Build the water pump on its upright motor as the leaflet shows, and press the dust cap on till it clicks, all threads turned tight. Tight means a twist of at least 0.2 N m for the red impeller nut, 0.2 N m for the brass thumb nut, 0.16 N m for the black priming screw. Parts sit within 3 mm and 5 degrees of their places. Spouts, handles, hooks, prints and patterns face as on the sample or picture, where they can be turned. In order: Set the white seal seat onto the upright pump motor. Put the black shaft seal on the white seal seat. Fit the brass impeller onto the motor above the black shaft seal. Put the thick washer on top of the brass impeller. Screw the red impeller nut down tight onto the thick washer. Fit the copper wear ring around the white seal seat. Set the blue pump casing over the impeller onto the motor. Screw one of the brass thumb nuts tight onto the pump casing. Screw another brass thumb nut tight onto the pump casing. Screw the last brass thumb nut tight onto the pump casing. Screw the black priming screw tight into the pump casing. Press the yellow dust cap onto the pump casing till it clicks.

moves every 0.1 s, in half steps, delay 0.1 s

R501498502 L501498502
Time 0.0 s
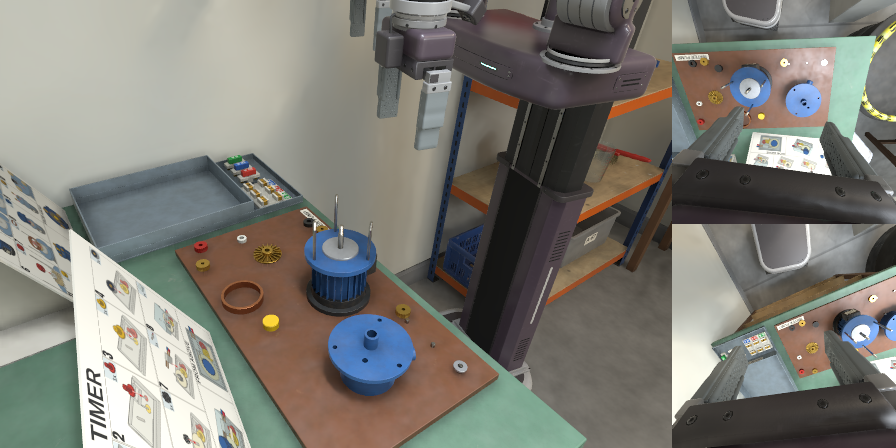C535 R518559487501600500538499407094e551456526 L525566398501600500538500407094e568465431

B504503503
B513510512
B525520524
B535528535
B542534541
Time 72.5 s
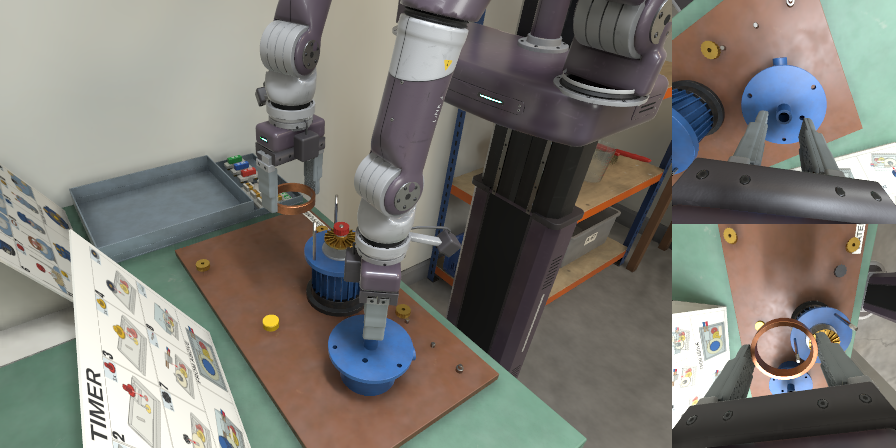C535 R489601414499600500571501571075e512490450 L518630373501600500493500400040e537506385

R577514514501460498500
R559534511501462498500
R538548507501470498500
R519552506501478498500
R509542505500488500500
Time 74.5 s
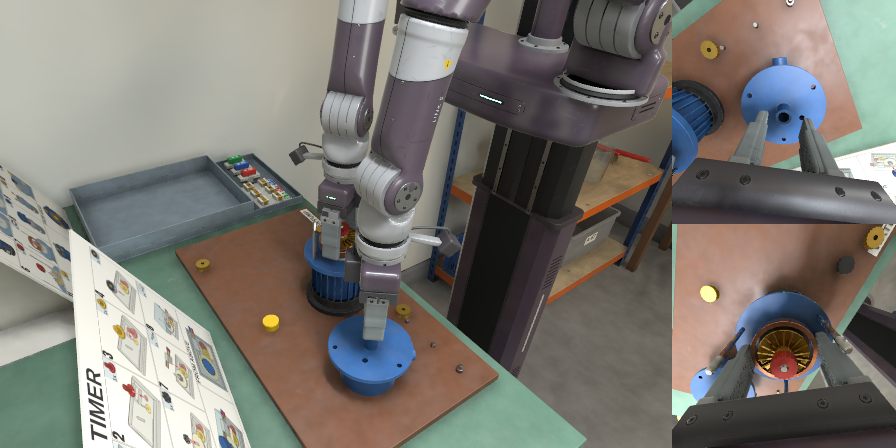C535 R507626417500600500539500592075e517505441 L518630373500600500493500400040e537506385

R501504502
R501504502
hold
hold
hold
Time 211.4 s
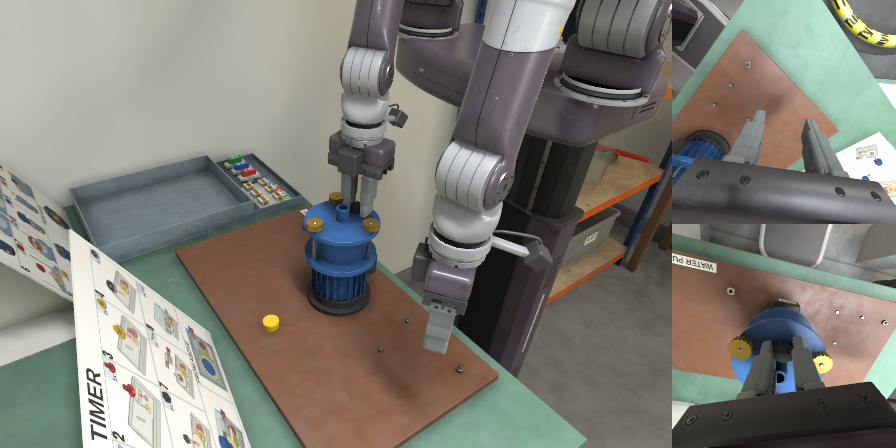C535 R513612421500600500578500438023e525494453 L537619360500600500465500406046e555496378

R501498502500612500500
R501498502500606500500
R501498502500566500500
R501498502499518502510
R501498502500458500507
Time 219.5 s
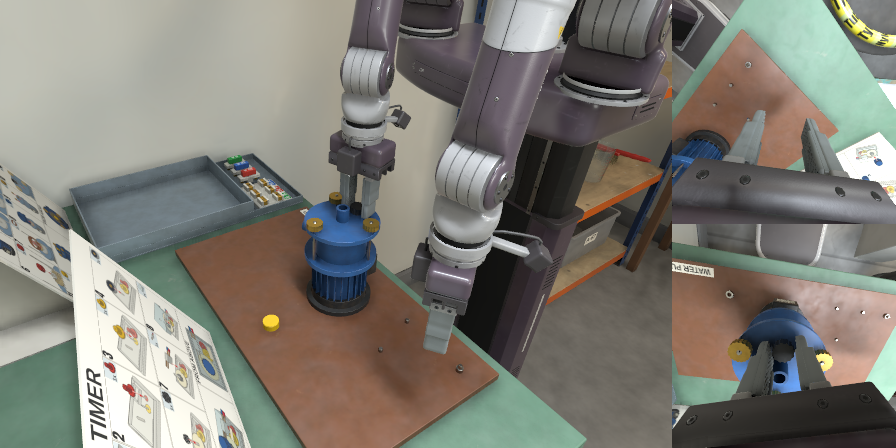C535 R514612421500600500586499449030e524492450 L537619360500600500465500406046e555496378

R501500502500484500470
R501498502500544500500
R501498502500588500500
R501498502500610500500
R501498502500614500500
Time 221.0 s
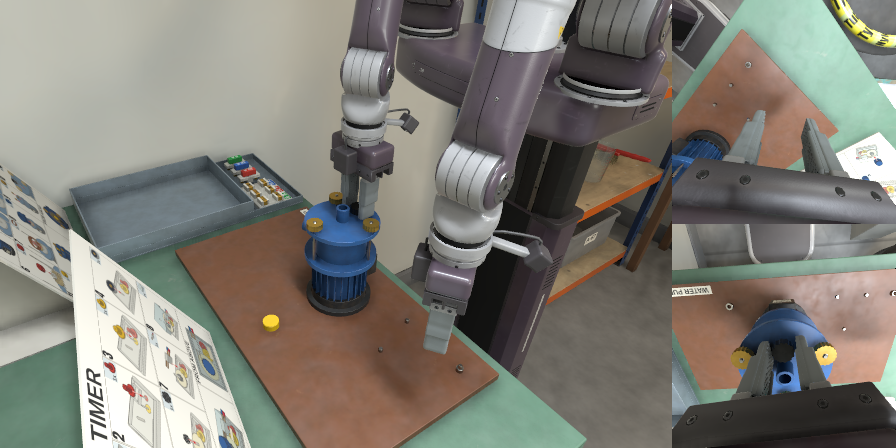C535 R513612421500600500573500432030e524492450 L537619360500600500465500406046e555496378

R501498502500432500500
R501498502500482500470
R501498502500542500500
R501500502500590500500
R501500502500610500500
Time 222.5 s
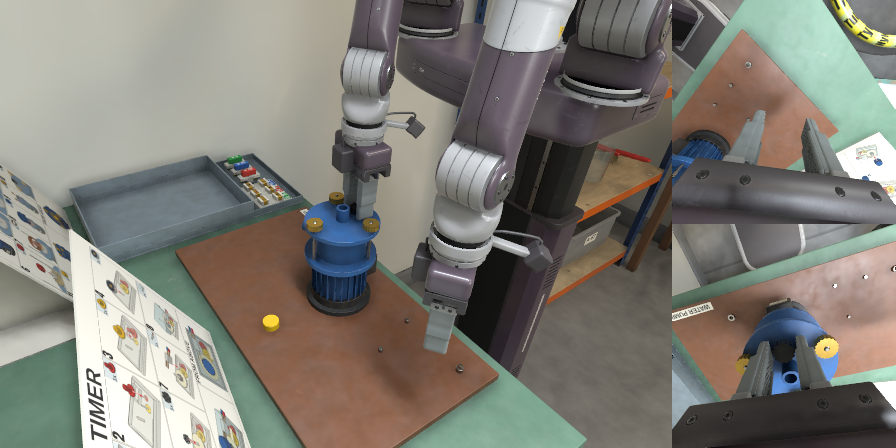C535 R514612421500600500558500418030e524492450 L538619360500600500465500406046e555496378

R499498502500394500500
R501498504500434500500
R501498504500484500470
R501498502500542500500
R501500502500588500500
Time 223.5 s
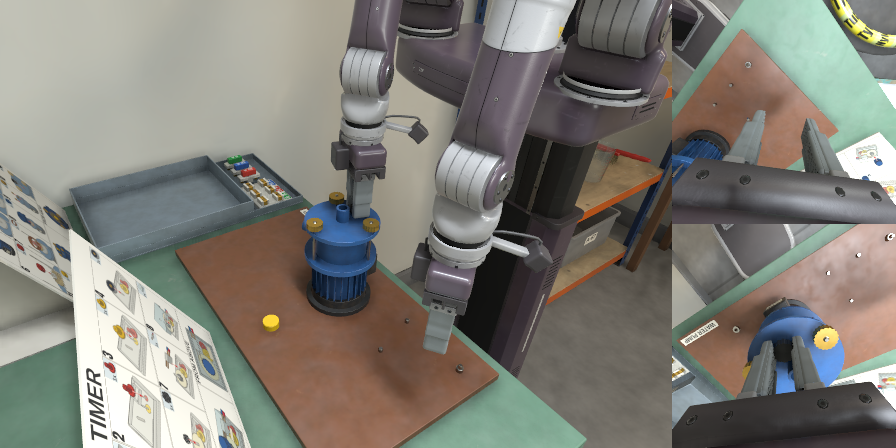C535 R513612421500600500517500402023e524492450 L537619360500600500465500406046e555496378

R501498502500518500510
R501498502500458500507
R501498502500412500500
R499498502500390500500
R499500502500386500500
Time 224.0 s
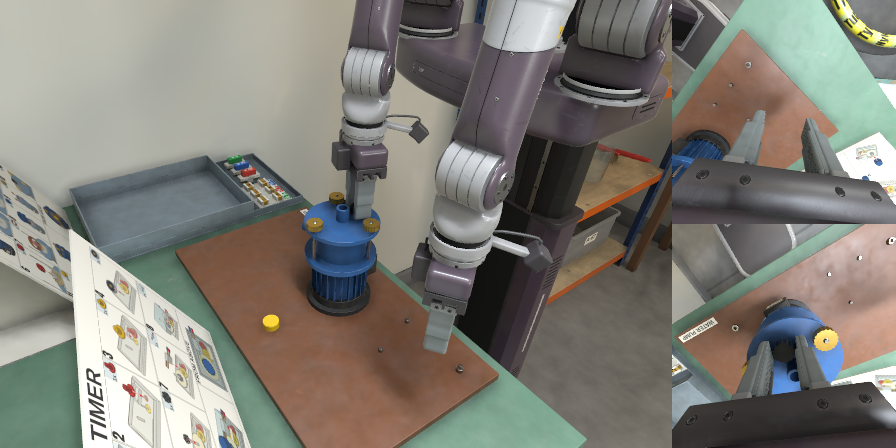C535 R514612421500600500540500408030e524492450 L538619360500600500465500406046e555496378

R501500502500388500500
R501498502500394500500
R501498504500432500500
R499498504500482500470
R499498502500542500500
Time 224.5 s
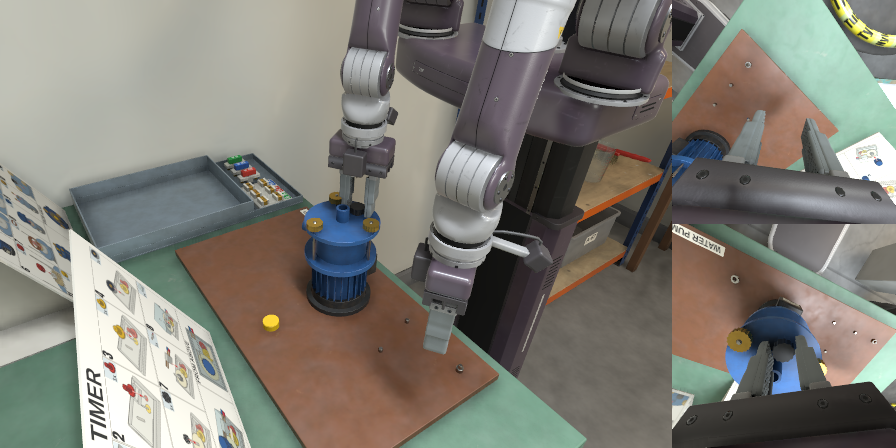C535 R513612421500600500594500466030e524492449 L537619360500600500465500406046e555496378

R501498502500590500500
R501498502500610500500
R501498502500612500500
R501498502500614500500
R501498502498606499500
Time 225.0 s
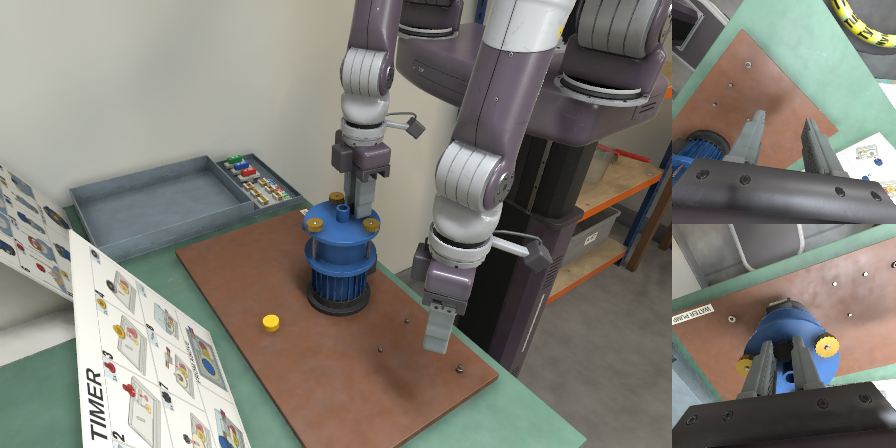C535 R513612421500600500537500407023e524492449 L537619360500600500465500406046e555496378

R501498502500566500500
R501498502500526500500
hold
hold
hold
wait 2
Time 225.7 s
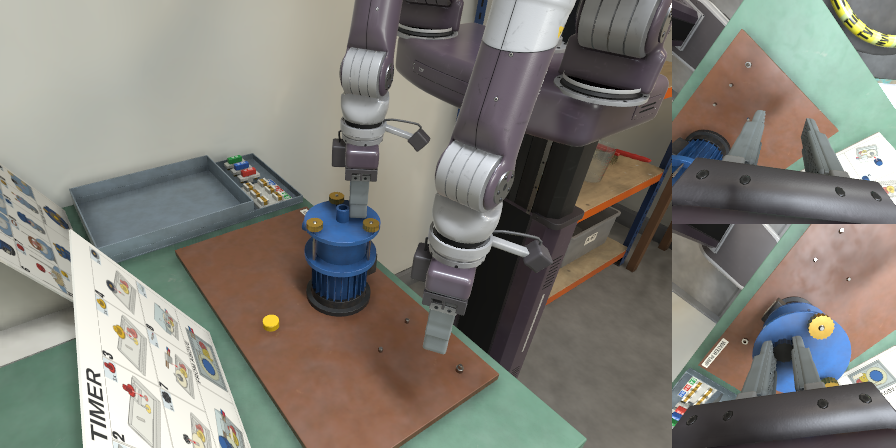C535 R513612421500600500497500400023e524492449 L537619360500600500465500406046e555496378

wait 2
R503498503500464500510
R503498503500430500507
R501498502500416500500
R499498502500414500500
R499498502500414500500
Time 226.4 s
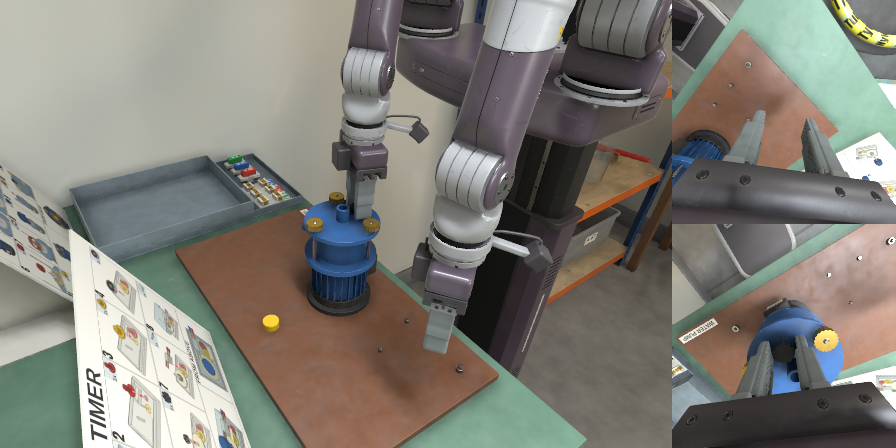C535 R514612421500600500537500407030e524492449 L538619360500600500465500406046e555496378

R501500502500414500500
R501500502500414500500
R501498502500422500500
R501498502500452500500
R501498504500490500470
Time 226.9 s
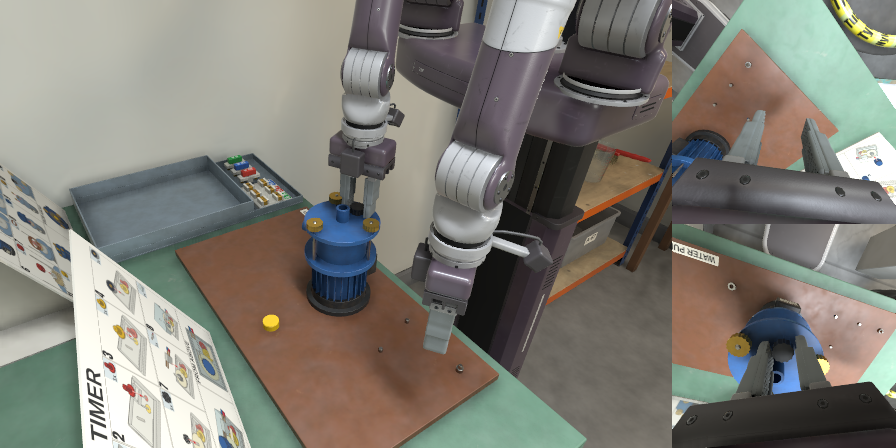C535 R514612421500600500591500459030e524492449 L537619360500600500465500406046e555496378

R499498504500544500500
R499498502498588499500
R501498502499610502500
R501498502500610500500
R501498502500584500500
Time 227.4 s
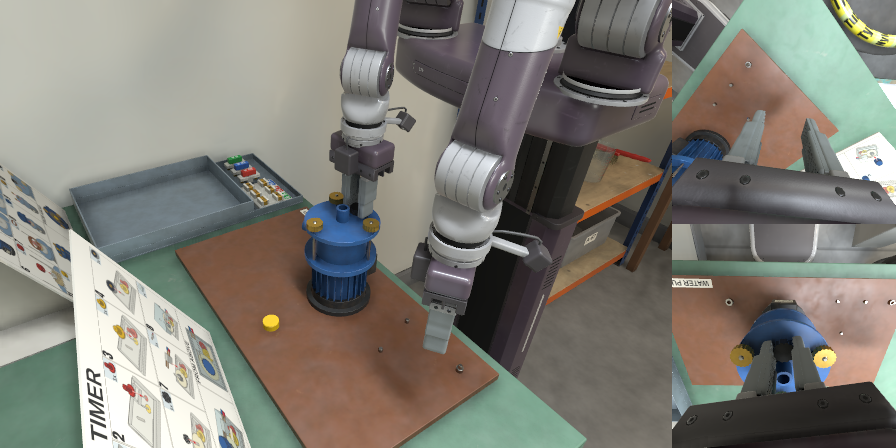C535 R513612421500600500564500423023e524492449 L537619360500600500465500406046e555496378

R501498502500554500500
R501498502500540500500
R501498502500538500500
R501498502500538500500
R501498502500534500500
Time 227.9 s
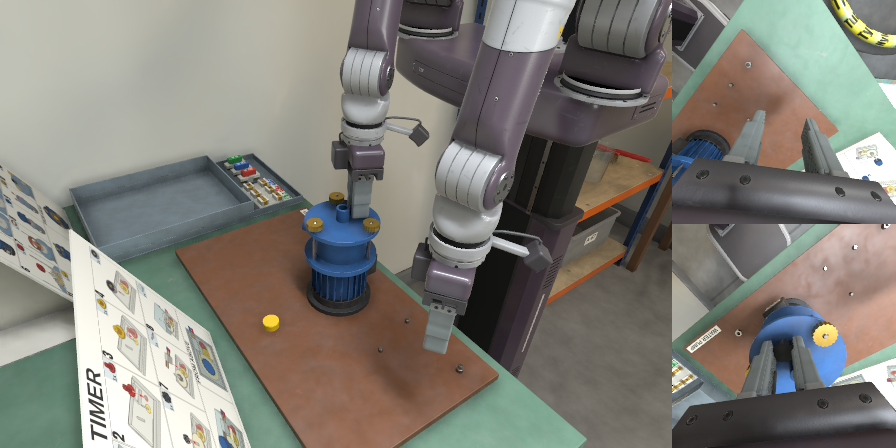C535 R513612421500600500514500401023e524492449 L537619360500600500465500406046e555496378

R501498502500520500500
R501498502500500500510
R501498502500456500507
R501498502500412500500
R501498502500390500500
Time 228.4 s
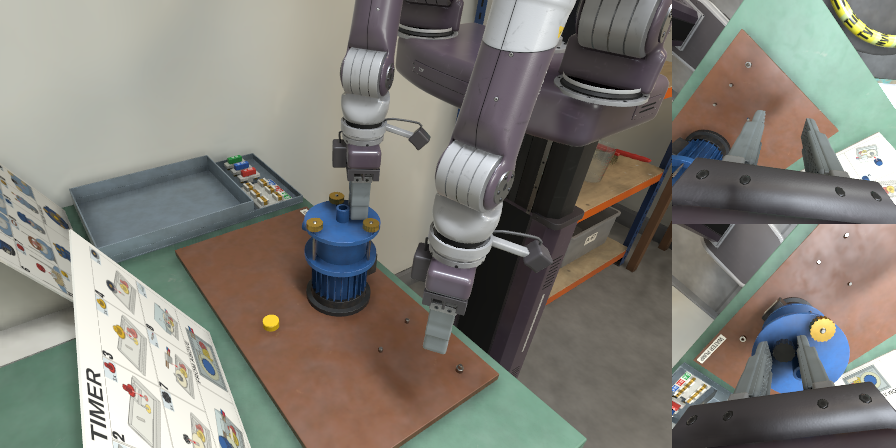C535 R513612421500600500511500401030e524492449 L537619360500600500465500406046e555496378

R501498502500388500500
R501498502500386500500
R501500502500394500500
R501500502500434500500
R499498502500484500470
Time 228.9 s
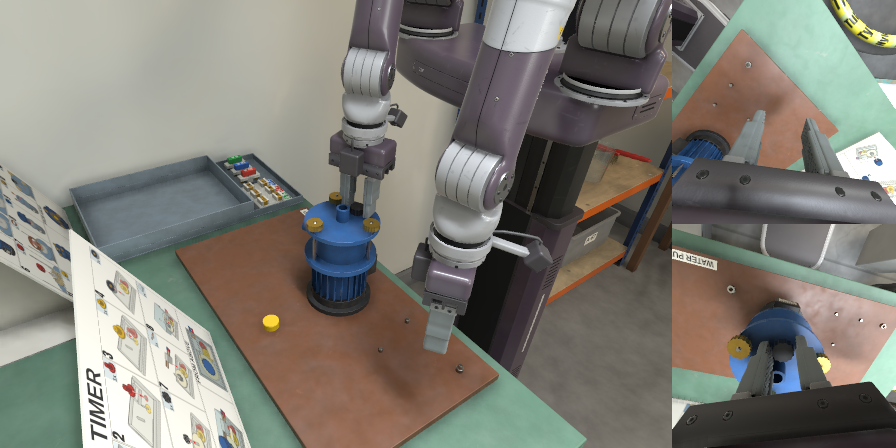C535 R514612421500600500590500457030e524492449 L537619360500600500465500406046e555496378

R499498504500542500500
R501498502498588499500
R503498503500610500500
R503498503500614500500
R503498503500614500500
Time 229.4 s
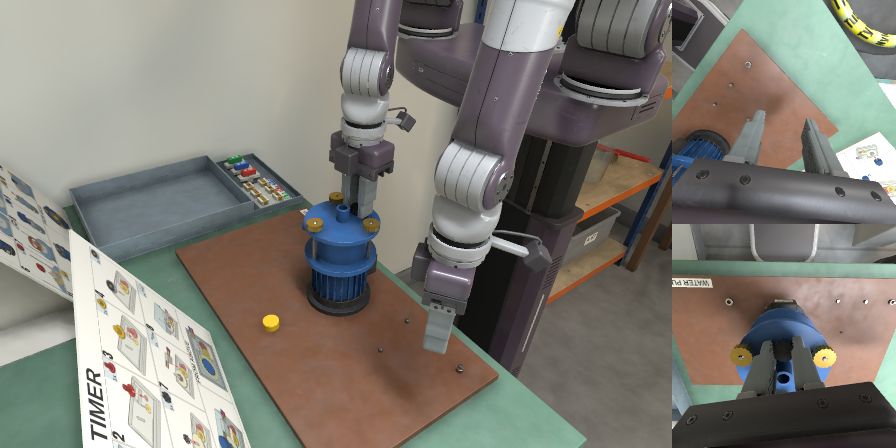C535 R513612421500600500564500423023e524492449 L537619360500600500465500406046e555496378

R503498503500608500500
R503498503500568500500
R503498503500524500510
R503498503500490500507
R501498502500470500500
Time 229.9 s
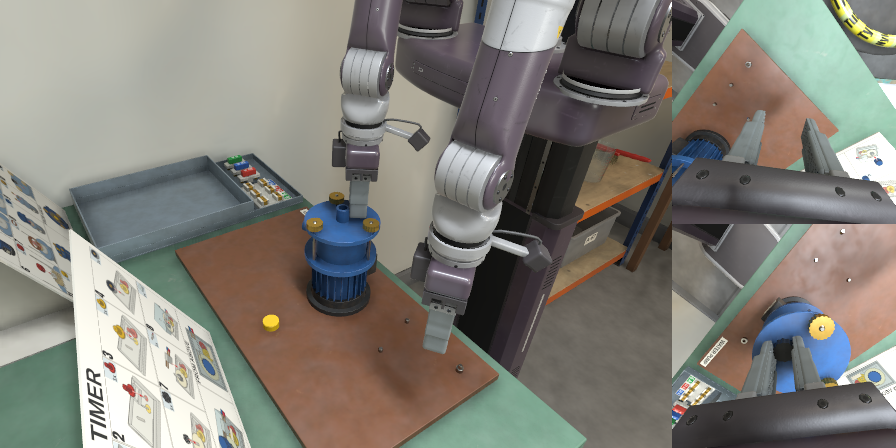C535 R513612421500600500498500400031e524492449 L537619360500600500465500406046e555496378

R501498502500464500500
R499498502500462500500
R499498502500462500500
R501500502500458500500
R501500504500432500500
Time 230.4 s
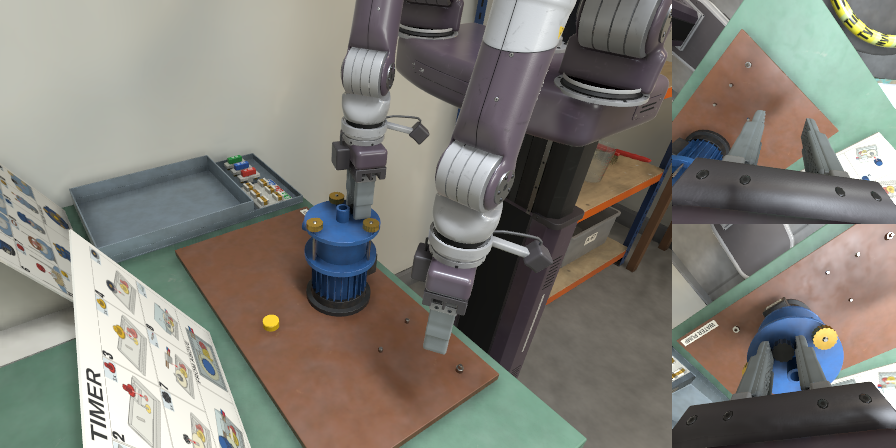C535 R514612421500600500529500404030e524492449 L537619360500600500465500406046e555496378

R501498504500404500500
R501498502500390500500
R501498502500394500500
R501498502500432500500
R501498504500482500470
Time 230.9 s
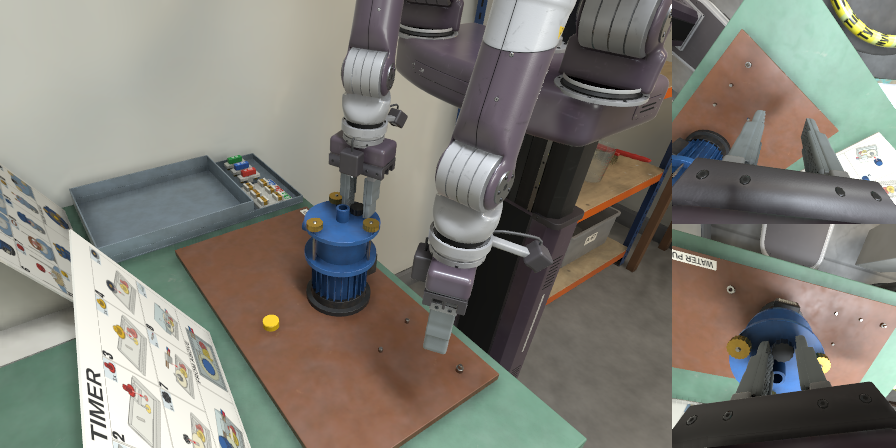C535 R514612421500600500590500456030e524492449 L537619360500600500465500406046e555496378

R501500504500544500500
R501500502500590500500
R503500503500610500500
R503500503500612500500
R503500503500612500500
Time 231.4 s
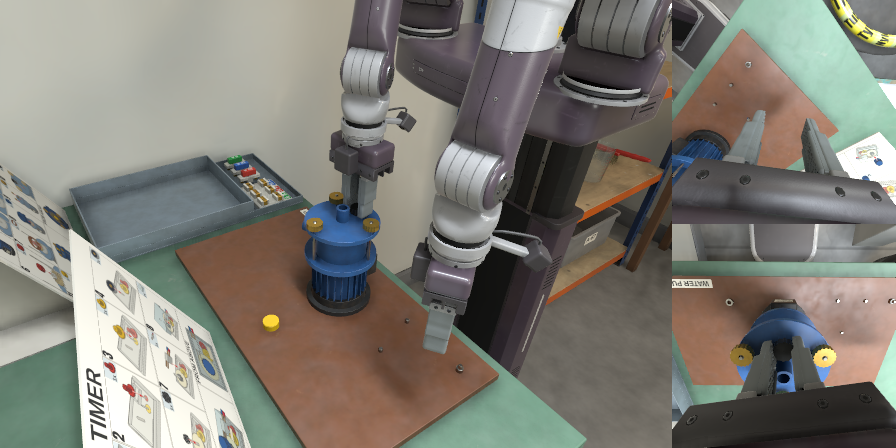C535 R513612421500600500564500423023e524491449 L537619360500600500465500406046e555496378

R503498503500608500500
R503498503500568500500
R503498503500522500510
R503498503500490500507
R503498503500472500500
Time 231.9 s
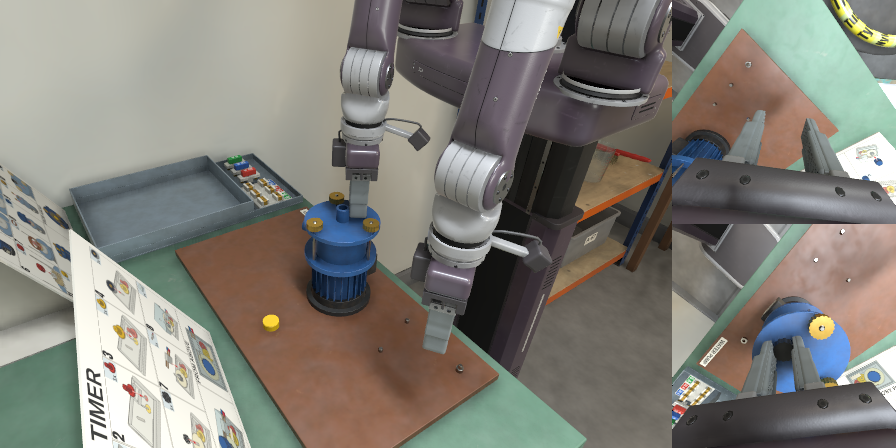C535 R513612421500600500499500400031e524491449 L537619360500600500465500406046e555496378

R501500502500464500500
R499500502500462500500
R499498502500462500500
R499498502500458500500
R501498502500432500500
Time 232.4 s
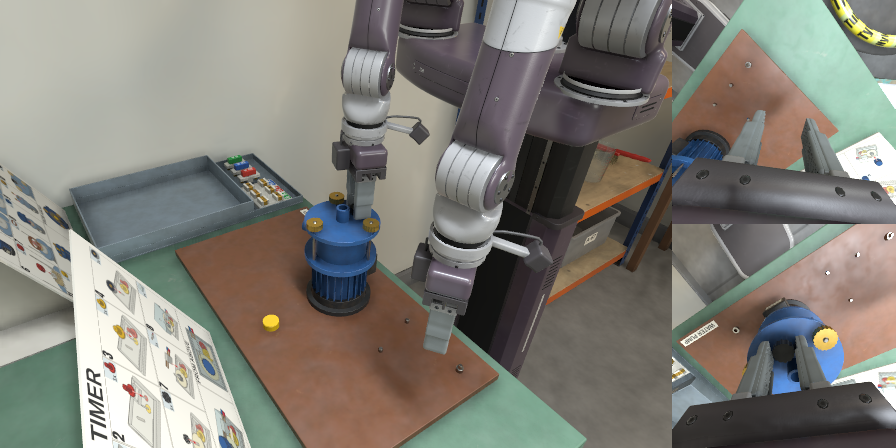C535 R514612421500600500529500404030e524491449 L537619360500600500465500406046e555496378

R501498502500404500500
R501498504500390500500
R501500504500396500500
R499500502500434500500
R499498502500484500470
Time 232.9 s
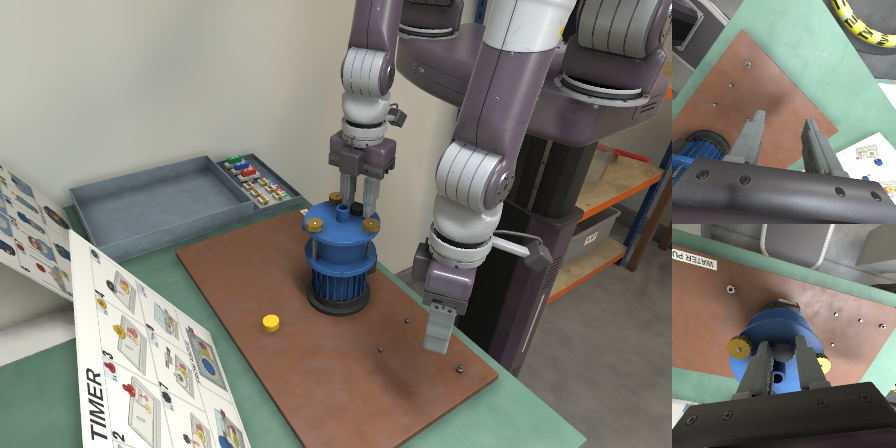C535 R514612421500600500590500457030e524491449 L538619360500600500465500406046e555496378

R501498502500542500500
R503498503500588500500
R503498503500610500500
R501498502500614500500
R501498502500614500500
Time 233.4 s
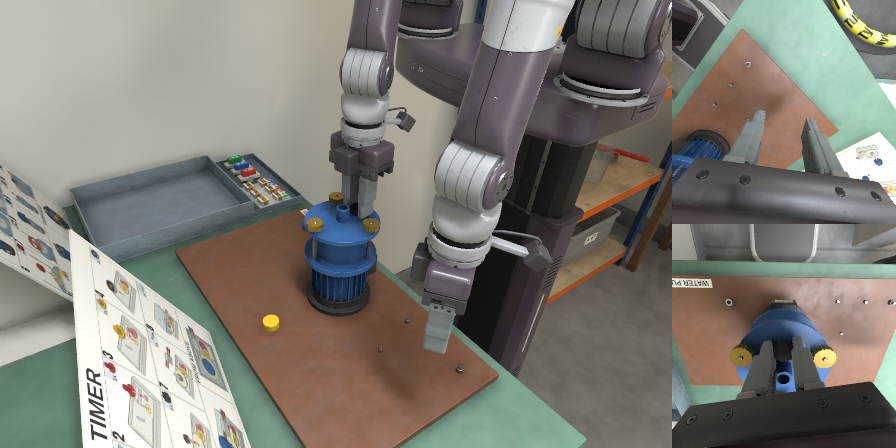C535 R513612421500600500564500423023e523491449 L537619360500600500465500406046e555496378

R501498502500608500500
R503498503500568500500
R503498503500518500510
R503498503500456500507
R502496501500410500500
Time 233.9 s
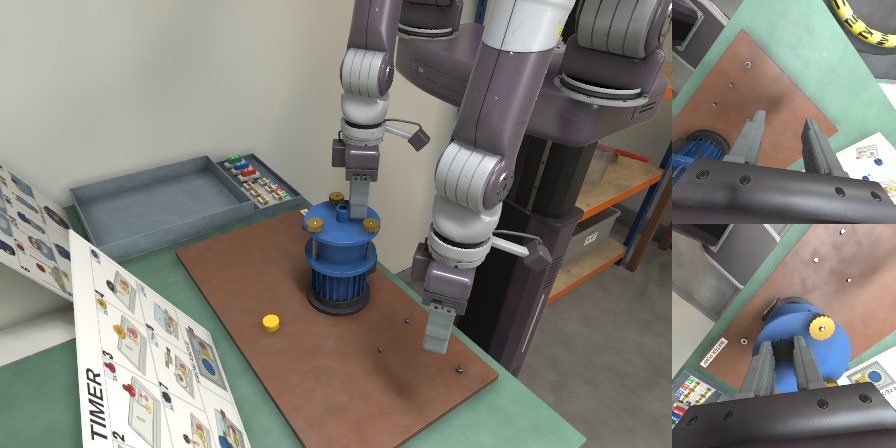C535 R513612421500600500499500400033e523491449 L537619360500600500465500406046e555496378

R499498502500392500500
R499498502500388500500
R499498502500386500500
R501498502500394500500
R501500504500432500500
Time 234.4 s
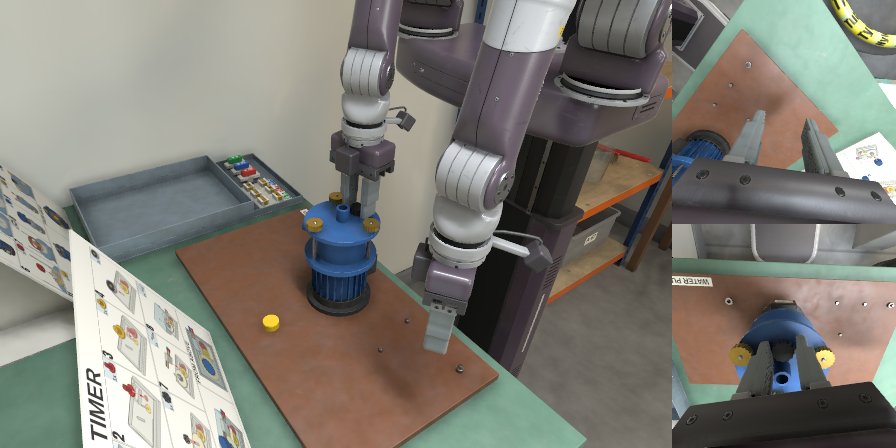C535 R514612421500600500580500440030e524491449 L537619360500600500465500406046e555496378

R501498502500482500470
R501498502500544500500
R501498502499590502500
R502498501499610502500
R502498501500612500500
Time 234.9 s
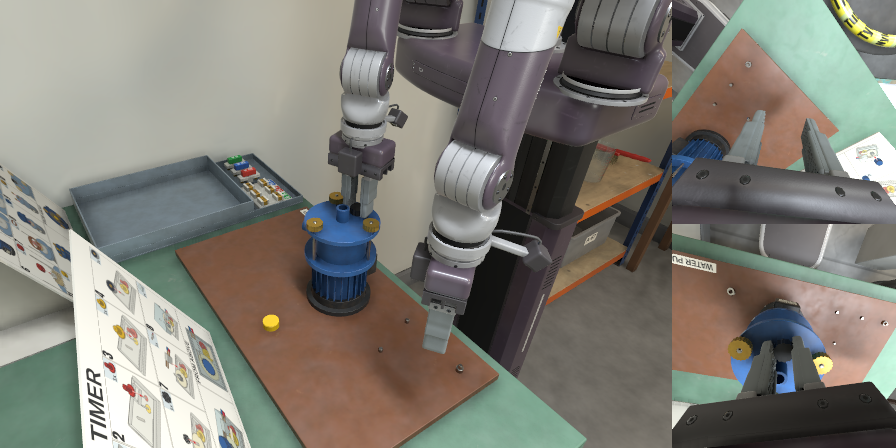C535 R513612421500600500578500438023e524491448 L537619360500600500465500406046e555496378

R501498502500614500500
R501498502500482500500
hold
hold
hold
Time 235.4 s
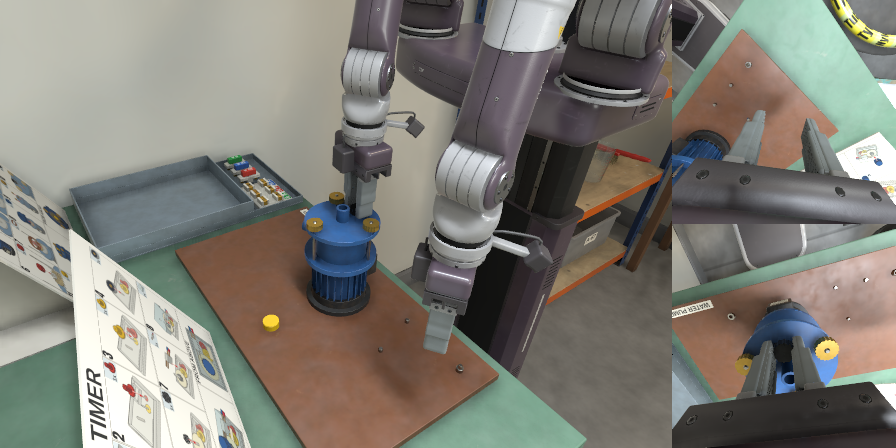C535 R514612421500600500553500415023e524491448 L537619360500600500465500406046e555496378

hold
R499498502500518500500
R499498502500536500500
R499498502500546500500
R499498502499546502500
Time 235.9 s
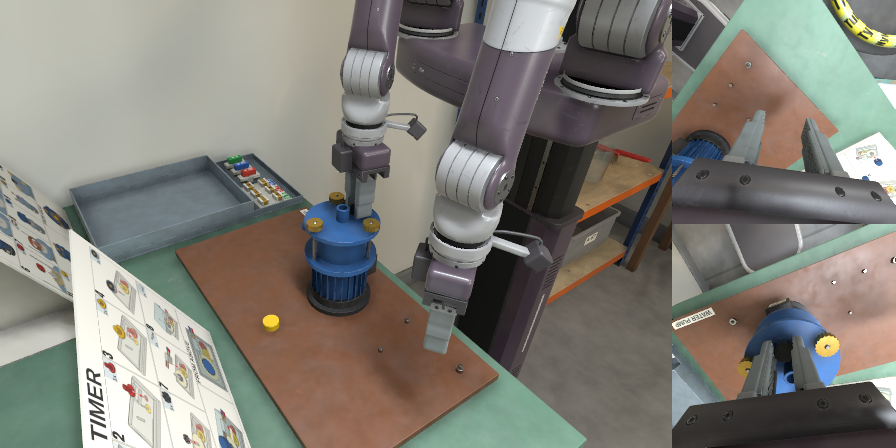C535 R514612421500600500540500408023e523492448 L538619360500600500465500406046e555496378

R501498502499532502500
hold
hold
R501498502498502499510 L496486505
R501496502498502499507 L488476511
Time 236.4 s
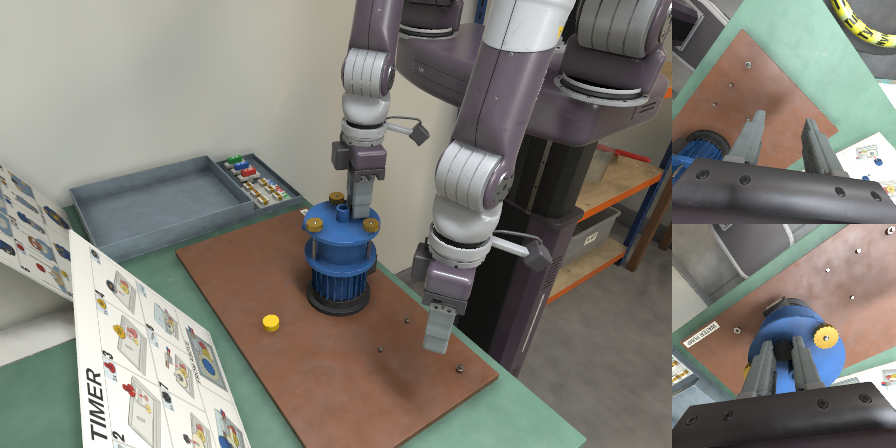C535 R513612421500600500523500403026e524491448 L537618360500600500465500406046e555496378

R501488504 L463478527
R500476506500500500500 L435488544
R494464519500492500500 L414500554
R488456534500484500540 L404510560
R480460557500474500540 L403518562
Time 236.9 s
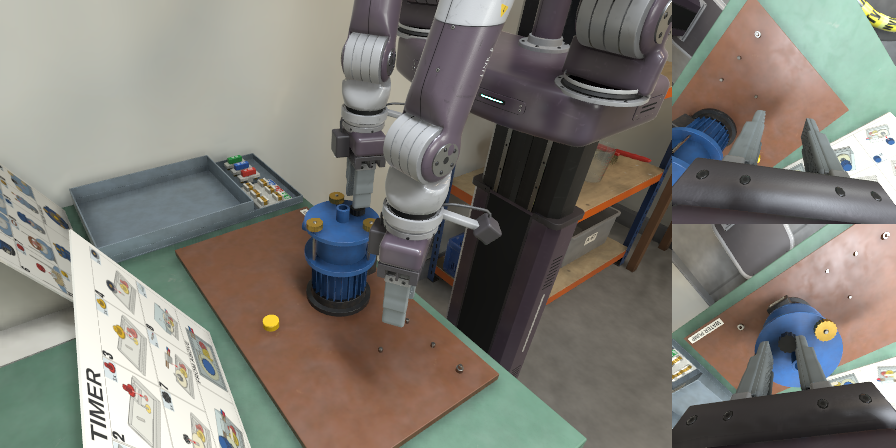C535 R513606423500600500526500404030e524487451 L522616369501600500465500406046e548494386

R472470575500466500540 L403524562
R469482587502462501524 L403530562
R470492591502462501500 L405536562
R470502589502462501500 L408542559
R472508583502464501500 L409550557
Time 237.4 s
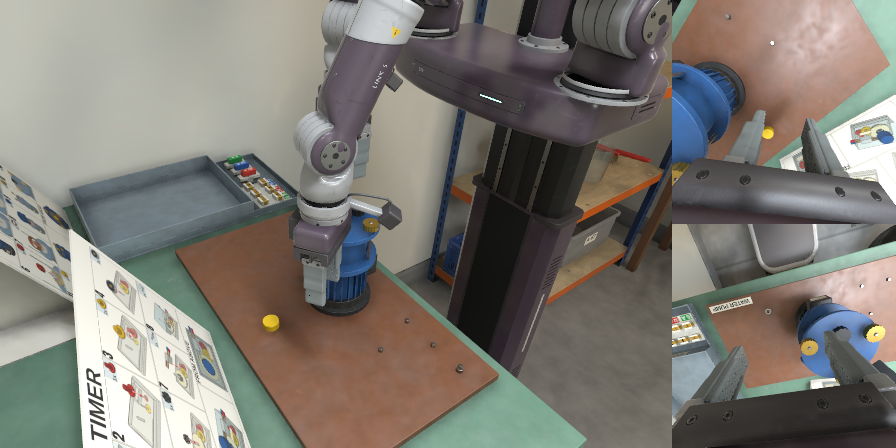C535 R505600444500600499555499417094e520479464 L497624384501600499466500406046e533506398

R478512569502470501500 L417560551
R483516553502478501500 L427568545
R491516533502488501500 L449574533
R497514516 L472572519
R502508507 L490556507
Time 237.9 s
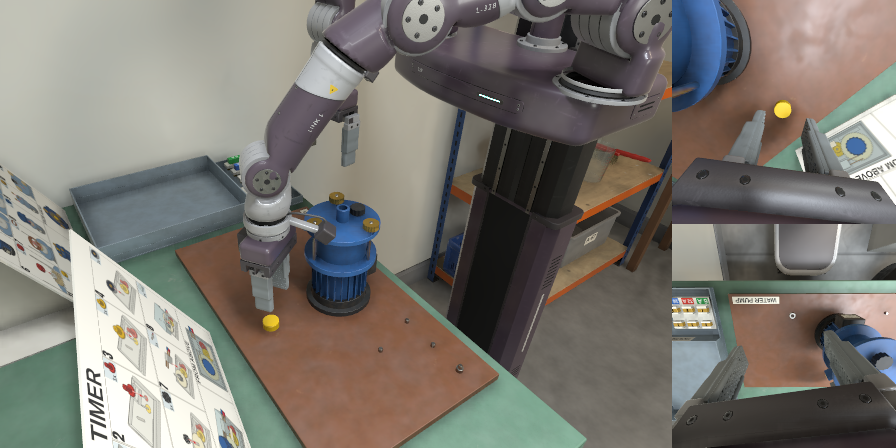C535 R500604458500600499571500430094e513480471 L478641396502600499466500406046e524529407

L498534501
L502516501
L502504501
hold
hold
hold
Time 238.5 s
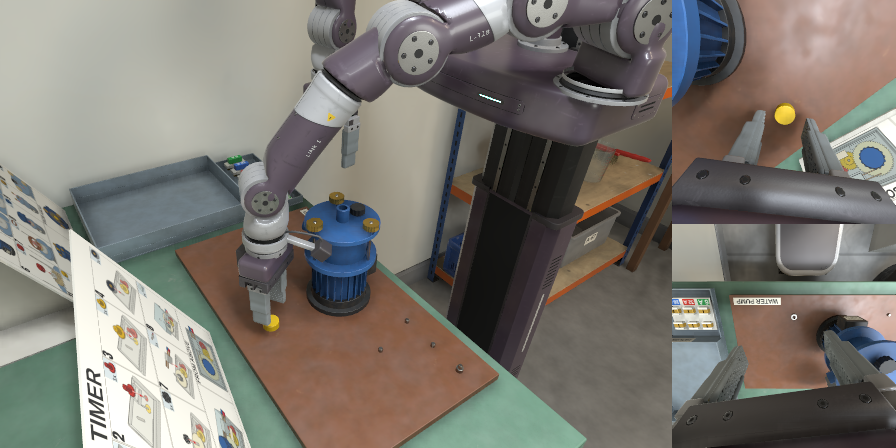C535 R500605458500600500571500429094e512480470 L477648396501600500465500406046e523539408

R502500499 L502498499
R503500497 L503498497
hold
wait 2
L504506501
R502498501 L504516501
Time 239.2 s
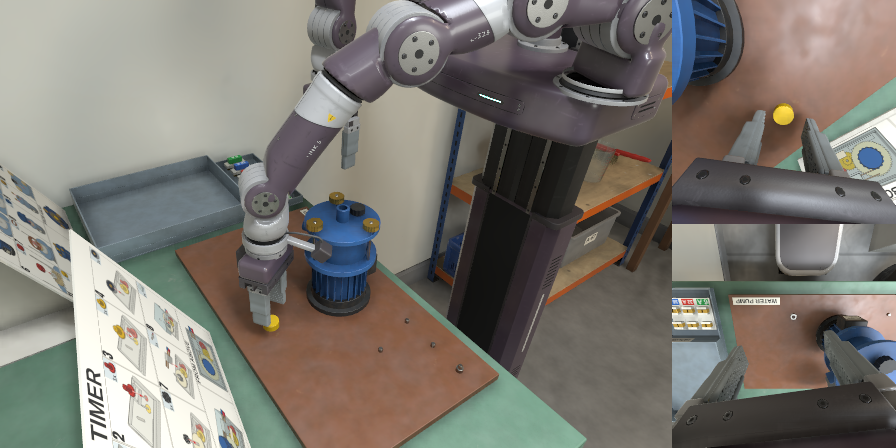C535 R500605458500600500571500429094e512481470 L477648396500600500465500406046e524539407

L504522501
L504524501
L502522501501500502500
R502498501 L502518501
L502512501
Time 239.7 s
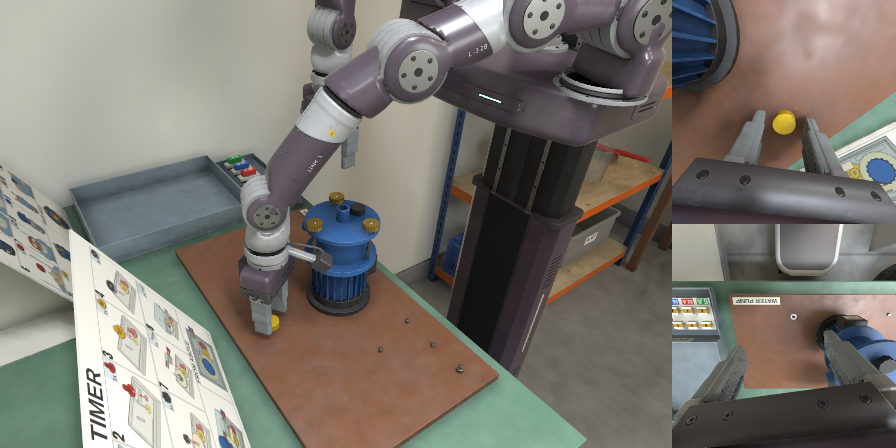C535 R500605458500600500571500429094e512481470 L478654396500600500465500406046e524545407

L502506501
hold
L502498501
L502498501500500500460
L502498501500500500460
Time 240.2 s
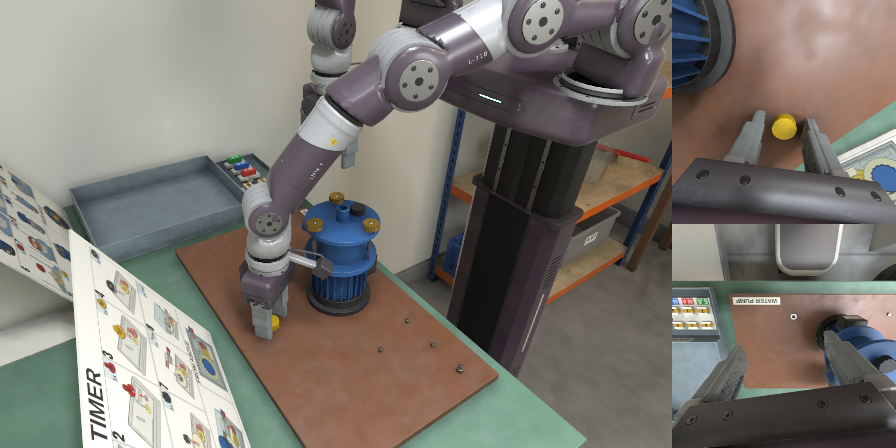C535 R500605458500600500571500429094e512481470 L478656396500600500465500406046e525547407

L502498501500500500466
hold
L502494501
L502482501
L502462501
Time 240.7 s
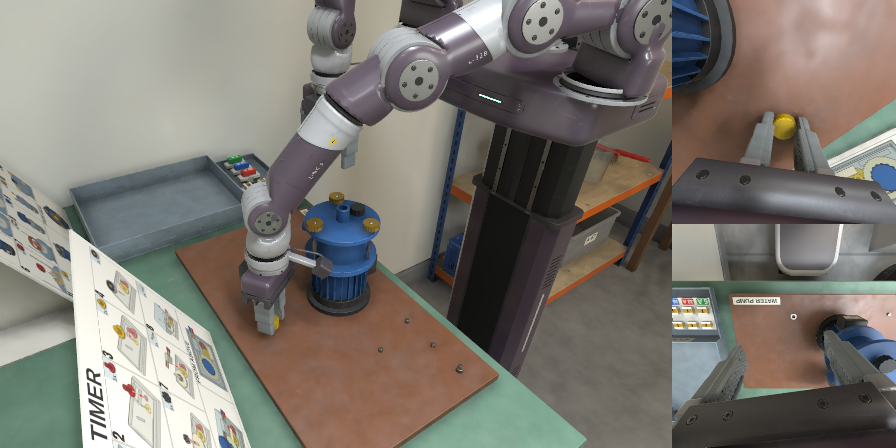C535 R500605458500600500571500429094e512481470 L478655396500600500465500406027e525547407

L504432501
L506408502
L506392502501492498500
L507384504501484498500
L512382508501474498500
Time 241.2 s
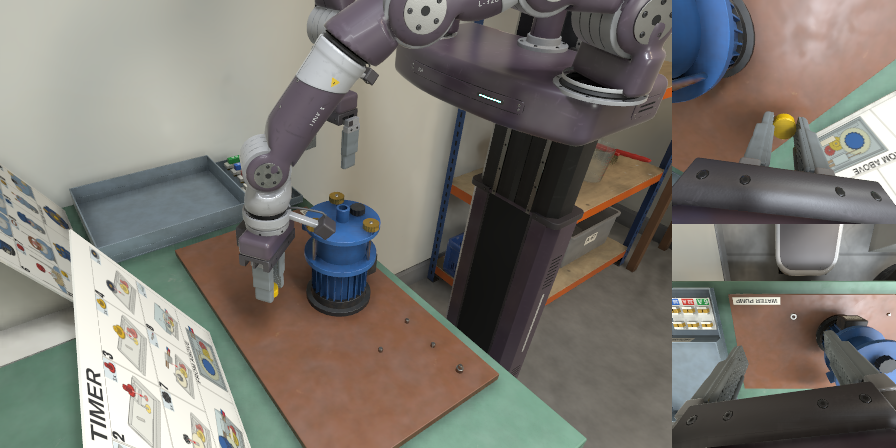C535 R500605458500600500571500429094e512481470 L478634396499600500469500405027e524527407

L519386512501466498500
L527388520501462498500
L541398531501462498500
L559414542501462498500
L574436553503462497500
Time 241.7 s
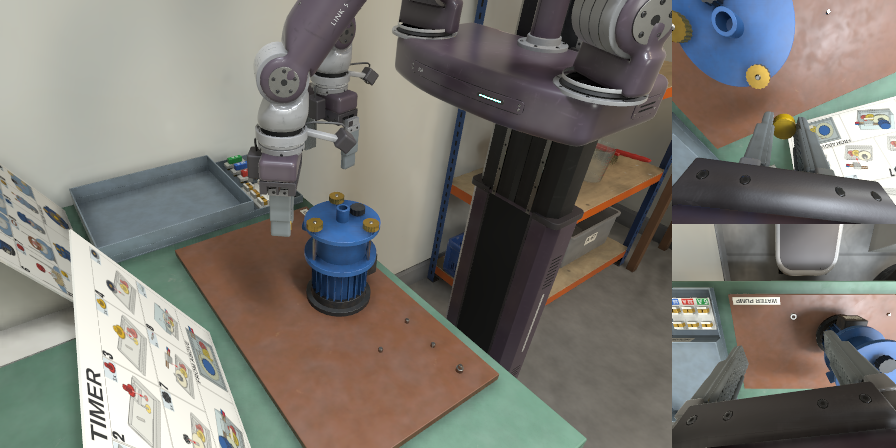C535 R500605458500600500571500429094e512481470 L485605401499600499500499400027e531499411

L584462562503462497500
L586484562501464498500
L571508552501470498500
L550526537502478499500
L527532520502488499500
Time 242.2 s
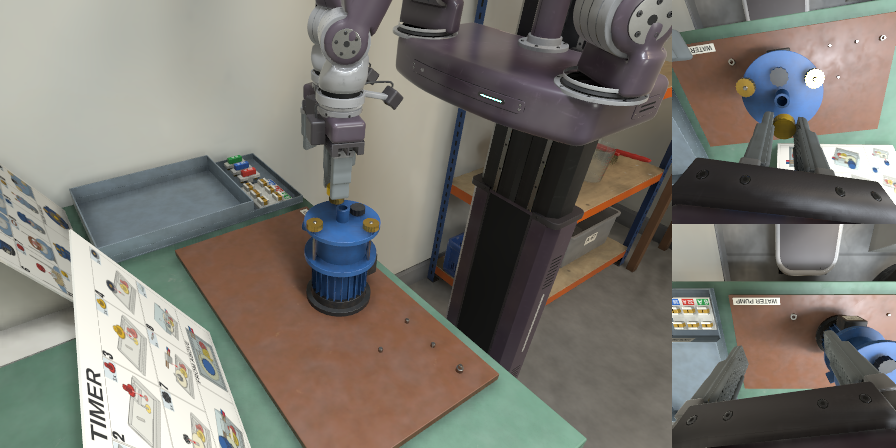C535 R500605458500600500571500429094e512481470 L504600415500600500531500405027e542483419

L512526508
L504514501
hold
hold
hold
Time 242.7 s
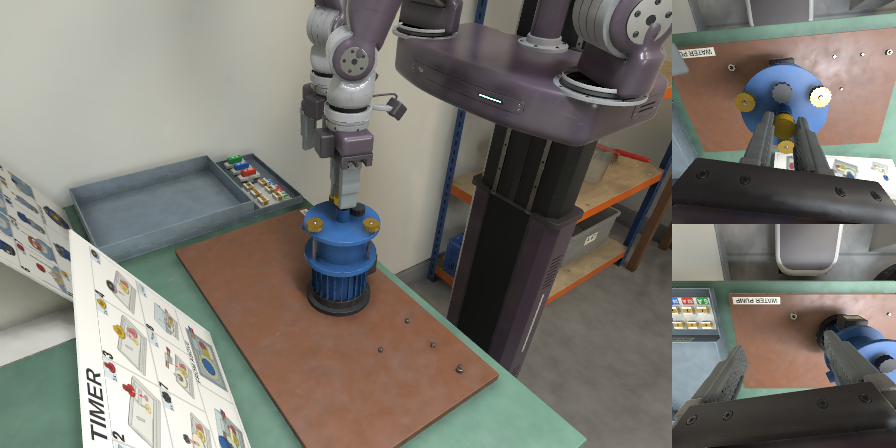C535 R500605458500600500571500429094e512481470 L506605417500600500534500406027e540486420

hold
hold
hold
L502502501
L502506501
L502508501
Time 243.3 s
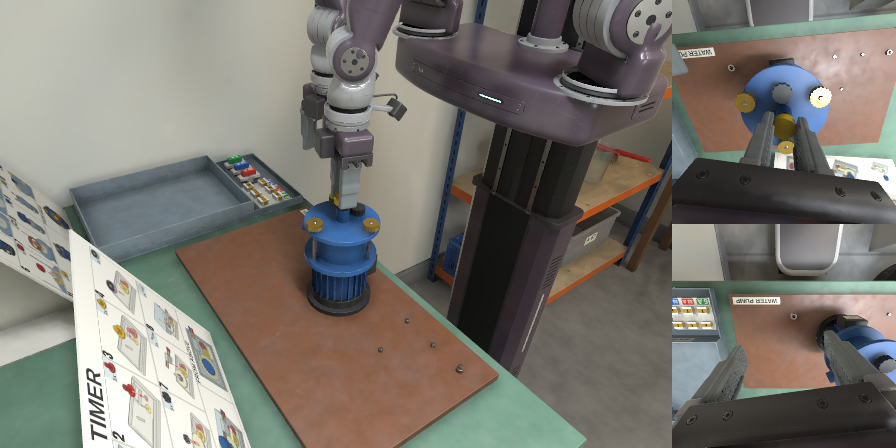C535 R500605458500600500571500429094e512481470 L506606417500600500534500406027e540486420

L502508501
L502510501
L504510501
L504510501
L504514501
